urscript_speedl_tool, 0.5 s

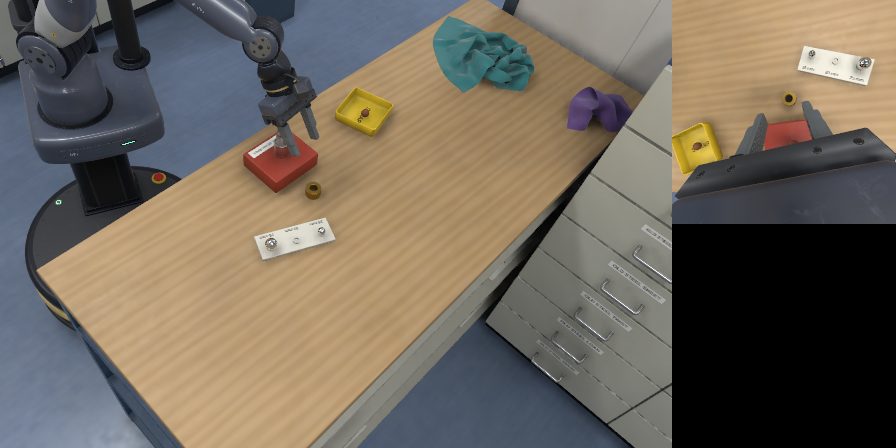R 26 897 835, 39 87 -29, -61 1 -79, 52. Camera 1883, 8 81 57, 99 -10 0

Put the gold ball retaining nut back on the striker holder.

speedl(in_tool([0.013, 0.011, 0.120, 0.00, -0.66, 0.01]), a=5)
rq_move(134)
